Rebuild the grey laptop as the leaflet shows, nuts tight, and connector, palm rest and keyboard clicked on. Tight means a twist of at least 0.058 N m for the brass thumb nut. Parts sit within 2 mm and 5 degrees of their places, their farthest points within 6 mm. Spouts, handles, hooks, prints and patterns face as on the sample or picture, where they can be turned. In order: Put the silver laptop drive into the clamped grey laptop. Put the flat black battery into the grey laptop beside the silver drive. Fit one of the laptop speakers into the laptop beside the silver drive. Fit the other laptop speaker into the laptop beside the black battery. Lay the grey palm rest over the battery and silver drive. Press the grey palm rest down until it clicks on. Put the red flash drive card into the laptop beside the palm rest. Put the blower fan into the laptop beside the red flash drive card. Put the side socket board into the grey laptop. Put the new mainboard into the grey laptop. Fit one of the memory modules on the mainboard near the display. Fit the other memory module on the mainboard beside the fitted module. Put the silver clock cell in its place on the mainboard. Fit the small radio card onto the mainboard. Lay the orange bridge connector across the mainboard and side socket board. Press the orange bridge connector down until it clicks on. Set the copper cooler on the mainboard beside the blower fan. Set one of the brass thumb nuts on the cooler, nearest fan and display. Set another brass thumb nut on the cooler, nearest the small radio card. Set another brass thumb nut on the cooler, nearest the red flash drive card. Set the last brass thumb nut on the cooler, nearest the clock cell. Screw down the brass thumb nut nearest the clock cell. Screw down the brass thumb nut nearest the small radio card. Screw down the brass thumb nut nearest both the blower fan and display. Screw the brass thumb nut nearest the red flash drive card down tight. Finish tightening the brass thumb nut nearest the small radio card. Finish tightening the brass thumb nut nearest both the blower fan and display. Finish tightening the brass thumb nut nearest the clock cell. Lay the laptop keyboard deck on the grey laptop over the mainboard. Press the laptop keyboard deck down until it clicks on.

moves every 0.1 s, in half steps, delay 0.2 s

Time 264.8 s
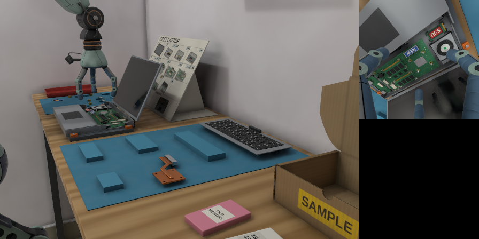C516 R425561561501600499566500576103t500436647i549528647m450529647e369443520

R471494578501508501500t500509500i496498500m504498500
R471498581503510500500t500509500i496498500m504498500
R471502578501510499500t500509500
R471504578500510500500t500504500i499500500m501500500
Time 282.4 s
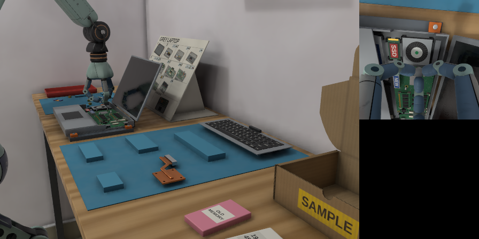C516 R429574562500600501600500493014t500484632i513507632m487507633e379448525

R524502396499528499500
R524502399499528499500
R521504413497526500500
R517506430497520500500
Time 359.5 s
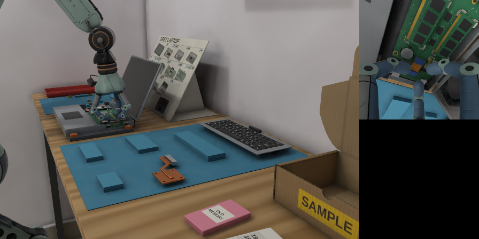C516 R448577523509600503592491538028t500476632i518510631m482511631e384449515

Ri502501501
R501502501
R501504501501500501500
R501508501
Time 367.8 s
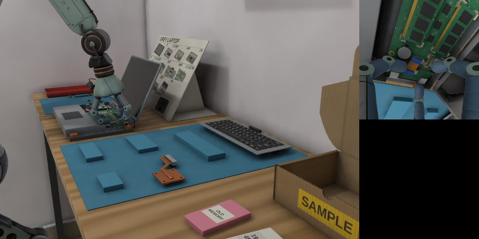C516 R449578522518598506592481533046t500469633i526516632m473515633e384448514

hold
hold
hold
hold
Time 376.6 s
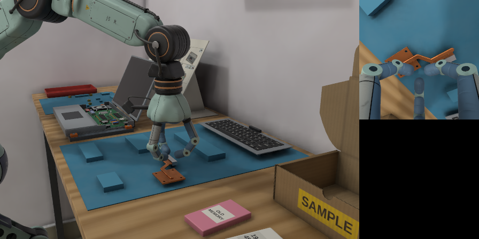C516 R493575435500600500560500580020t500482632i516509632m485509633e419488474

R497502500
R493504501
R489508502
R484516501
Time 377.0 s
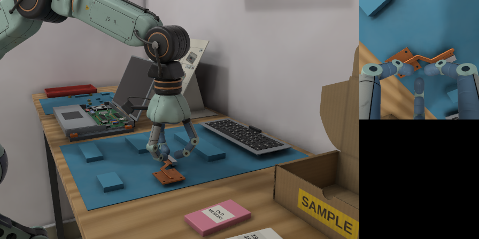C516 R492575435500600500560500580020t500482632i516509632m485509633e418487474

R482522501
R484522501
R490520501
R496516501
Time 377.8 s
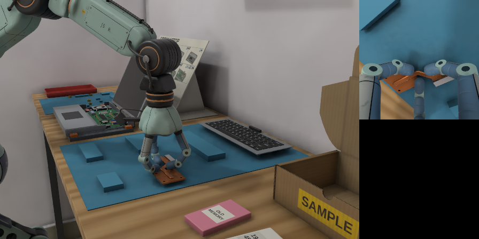C516 R488582436500600500560500580020t500482632i516509632m485509633e418485474

hold
R501502501
hold
R500502500
Rt500505500i496498500m504497500
R500502500
Ri496498500m504497500
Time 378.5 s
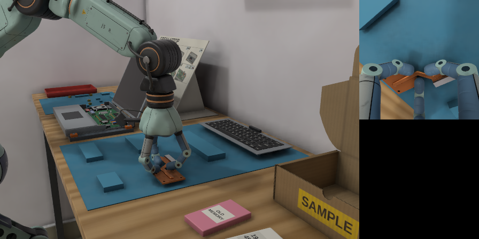C516 R488582436500600500560500580020t500482632i516509632m485509633e418486474

Rt500504500i496498500m504498500
Rt500499500i496498500m500501500
Ri496498501
Rt500502499i498499499m503498498
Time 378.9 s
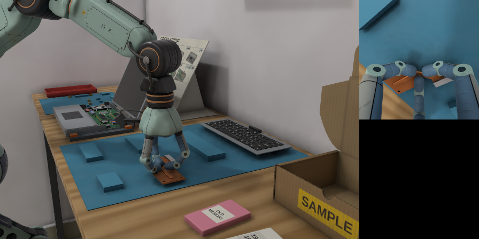C516 R488582436500600500560500580010t500487633i511507633m488507633e418486474

Rt500505497i496498496m506496496
Rt500504498m506497497
Rm506496496
R500502500i496498496
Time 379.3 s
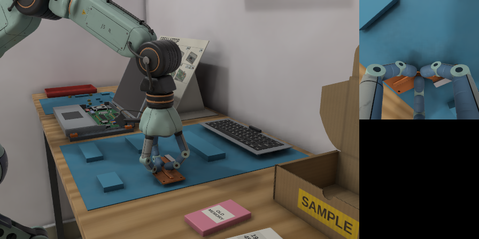C516 R488582436500600500560500580009t500487632i510505633m488507632e418486474

hold
Rt500504498
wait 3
R500498500
R500494500
R501488499
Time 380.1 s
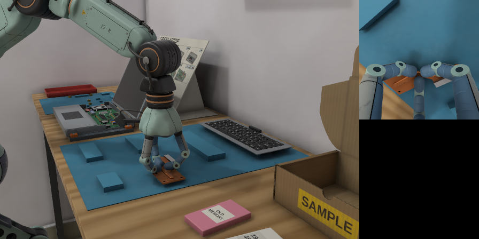C516 R488582436500600500560500580009t500487632i510505632m489507632e418485474

R501484499
R500484500
R499490501
R500494500i497499499m506496496
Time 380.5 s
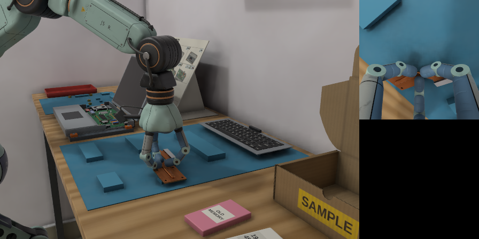C516 R488579436500600500560500580008t500487632i509505631m489507633e417484475

hold
hold
hold
R495498507
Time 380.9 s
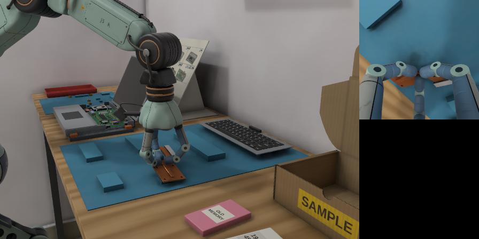C516 R488579436500600500560500580008t500488632i509505631m489507633e417484475

R492496515
R489492526499500499500
R483488537t500504497i498500499m507495495
R475484550497500497500
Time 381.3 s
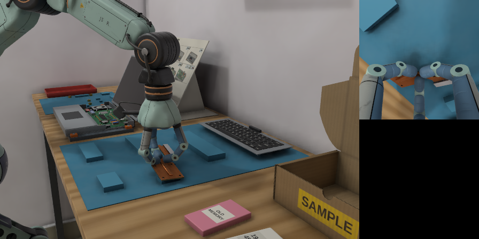C516 R487578439500600500560500580008t500488632i509505631m489507633e416481477

R472482558
R466480569497500497500
R464482576497500497500
R463484580497502497500
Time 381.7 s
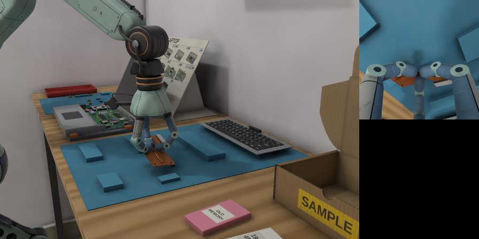C516 R481574451503600498560500580008t500488632i509505631m489507633e410470485

R461488582497502497500i498501500
R461492579497500497500
R461496582497500497500
R461498582497500497500
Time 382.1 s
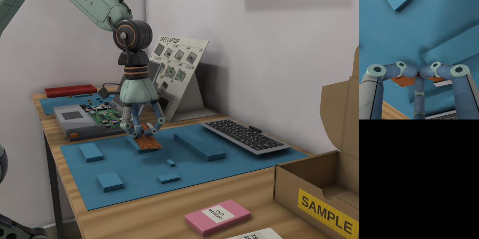C516 R473572469506600495561500579008t500488632i509505632m489507633e401460496

R461500582497500497500m507494494
R461500579499502499500
R461500582499502499500
R461500582497500497500
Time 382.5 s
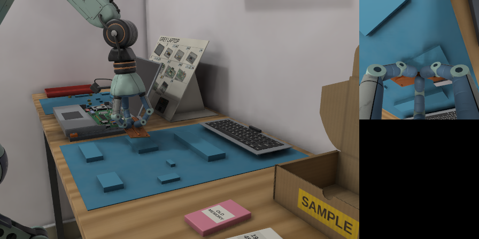C516 R464571487508599493561501579008t500488632i509505632m489507633e393453505

R463500580497500497500
R461498579497502497500
R461500579497502497500
R463500580497500497500
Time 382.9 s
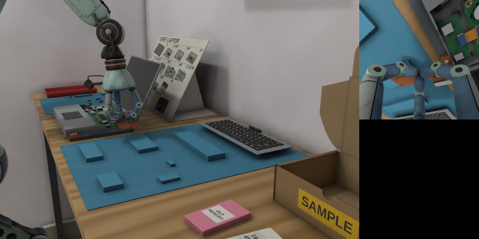C516 R456571505510599490562501579008t500488632i509505632m489507633e386449512

R464500582497500497500
R463500580497500497500
R461500579499500496500
R463500580499500496500
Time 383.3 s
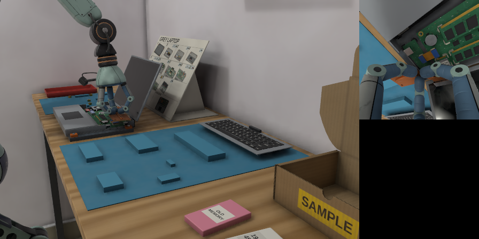C516 R447571523513598487562502578008t500488632i509505632m489507633e380447517

R463502580497502497500
R464502582
R463504580499500499500
R463506578499500496500
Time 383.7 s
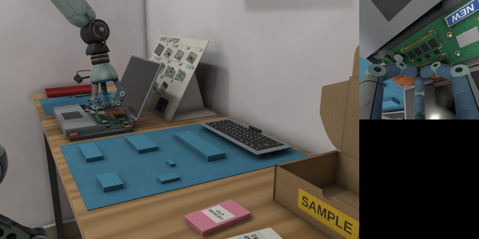C516 R439572541515598485563502578008t500488632i509505632m489507633e377446522

R464506576499500496500
R470508565499500499500
R473510557499502499500
R480510543
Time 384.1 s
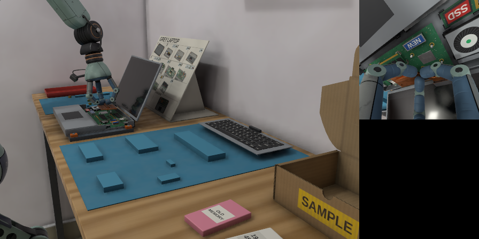C516 R431573557518597483563502578008t500488632i509505632m489507633e376448528

R486508532499500499500
R491506519
R495506510
hold
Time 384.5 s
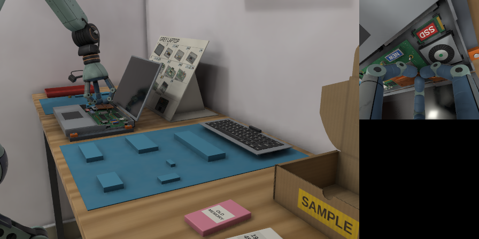C516 R428575565519596482563502577008t500488632i509505632m489507633e377449532

hold
hold
R499500501503498497500
R497504500504498496500
R496508501505496493500
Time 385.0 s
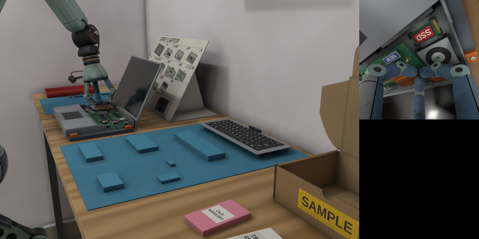C516 R428576565519597482563502577008t500488632i509505632m489507633e377449532

R496510501
R497510500503498497500
R500510500
R500508500
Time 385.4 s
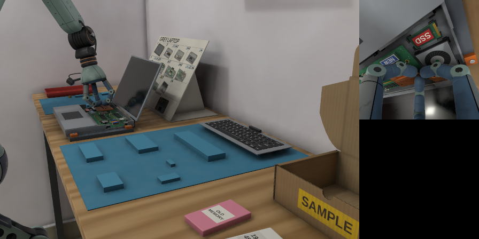C516 R427577565523596485561497579008t500488632i509505632m489507633e376449532

R500508500
R500506500
R500506500
R500500500
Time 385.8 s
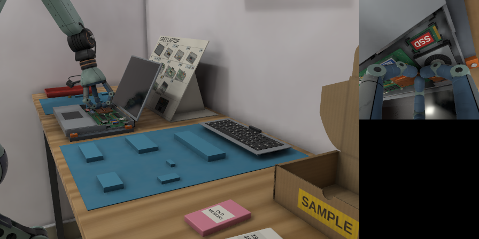C516 R427579565523596486561497579008t500488632i509505632m489507633e377450533

hold
hold
hold
hold
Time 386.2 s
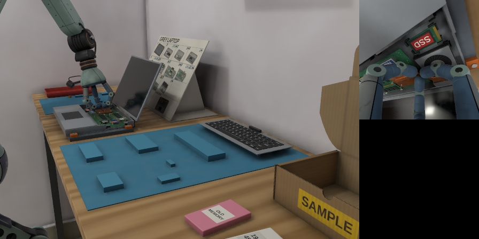C516 R427579565523596486561496579008t500488632i508505632m489507633e377450533

hold
Rt500502499i499500500m505496496
Rt500501500i499500500m501499499
Rt500498500i501501500m499501500
Rt500496500i503502500m497502500
Rt500493500i508504500m494504500
Rt500490501i511506501m492504500
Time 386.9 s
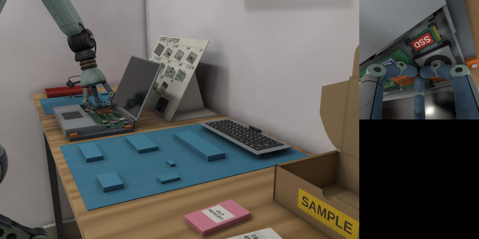C516 R427579565523596486561496579010t500486632i509506632m488508633e377450533

Rt500493500i512506501m495502499
Rt500497500i511505501
Ri509504502
Ri507504503
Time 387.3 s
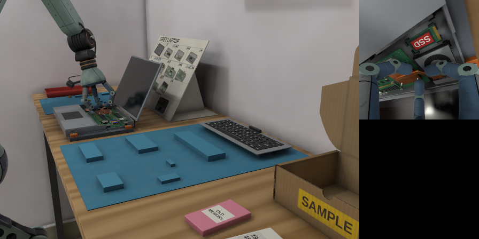C516 R427579565523596486561496579027t500478632i518511630m481511632e377450533

R501500499i505503504
R501496499t500499501
R500490500i503502504
R500484500i502501503
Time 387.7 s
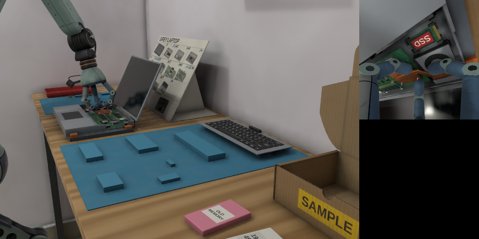C516 R427578565523596487561496579031t500478632i522513632m481511632e377449532

R500482500t500501499i497498500
R500490500t500501499i495497498
R500496500t500501500
hold
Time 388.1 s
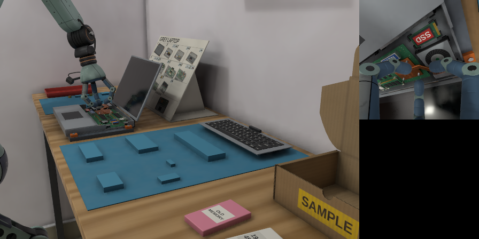C516 R427575565523596486561496579030t500478632i522513634m481511632e375448531

hold
R494500511501504501500
R488500525501508504500t500499500
R480500543504512507500t500502499i497498499m503498499
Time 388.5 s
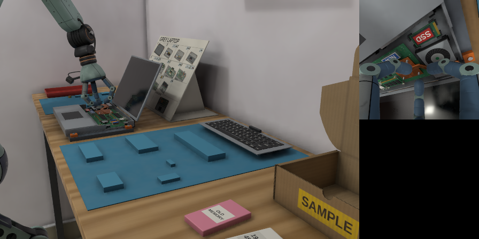C516 R426575566523596486562496578028t500478633i520511633m481511632e375448531

R470500562508516512500t500502500i498499500m502499500
R461500579511522512500t500503498i496498498m504498498
R456500589512526513500t500499500i500500501m499500500
R456504592514526515500t500500501i500500501m499500501
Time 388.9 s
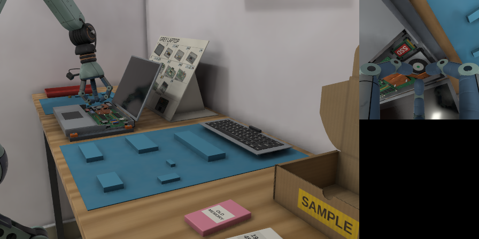C516 R420575579514598489572498570023t500480632i517510632m483510632e376451536

R458506590514526515500t500500501
R463510575514522512500
R470512560511518509500
R481512536508510506500
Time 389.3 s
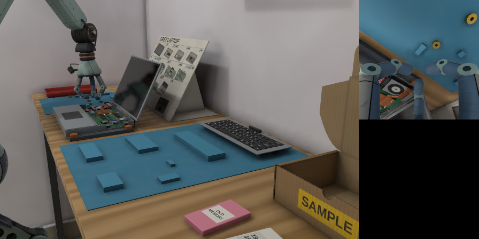C516 R410576598503600496584499555024t500480633i517510633m482510633e377455544

R489510521506506503500
R497506508
hold
R500500500
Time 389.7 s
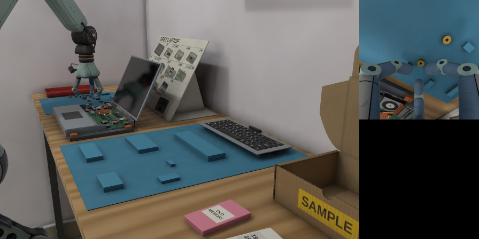C516 R408578604500600500587500550024t500480633i517510633m482510633e377456547

hold
R500502500
R499508501500504500500
R496514504500510500500
R494522505500512500500
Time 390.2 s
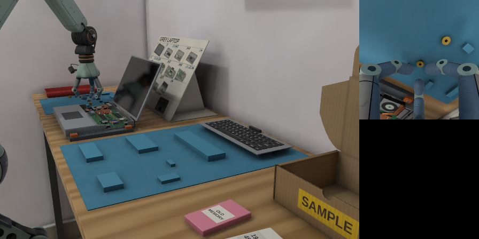C516 R408579604500600500587500549024t500480633i517510633m482510633e377457547

R496526504500510500500
R500522503500506500500
R500514500
hold
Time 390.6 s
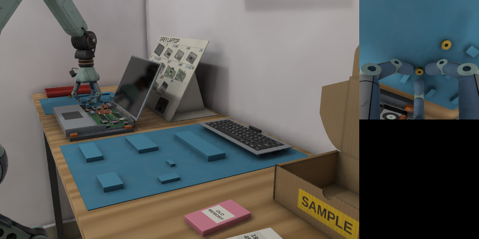C516 R407584605500600500591500542024t500480633i517510633m482510633e379459550

R500502500
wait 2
Rt500505500i495497500m504498500
hold
Rt500505500m505498500
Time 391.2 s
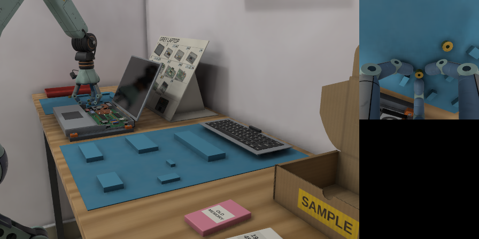C516 R407585605500600500591500542024t500480633i517510633m482510633e379459551

Rt500504500i495497500m505498500
Rt500504500i495497500m504497500
Rt500502500i498499500m502498500
Rt500501498i497499497m503498497
